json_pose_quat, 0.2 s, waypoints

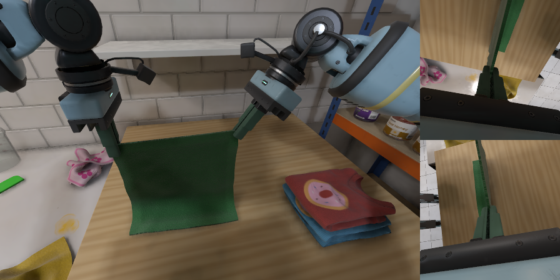R 543 -124 1052, -3 56 -83, 100 5 0, 2. L 530 127 1045, 1 0 -100, -100 -4 -1, 3. Base. Head -9 34. Camera 223 -13 1258, 82 -12 -57, -15 -99 0
{"right": {"position": [0.543, -0.124, 1.052], "rotation": [0.213, -0.658, -0.694, -0.203], "gripper": 0.002}, "left": {"position": [0.530, 0.127, 1.045], "rotation": [0.004, -0.720, 0.694, -0.001], "gripper": 0.003}, "base": [0.000, 0.000, 0.000], "head": [-0.151, 0.601]}

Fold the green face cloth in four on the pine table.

{"right": {"position": [0.561, -0.124, 1.037], "rotation": [0.211, -0.658, -0.694, -0.203], "gripper": 0.000}, "left": {"position": [0.550, 0.128, 1.028], "rotation": [0.006, -0.720, 0.694, 0.000], "gripper": 0.005}, "head": [-0.153, 0.601]}
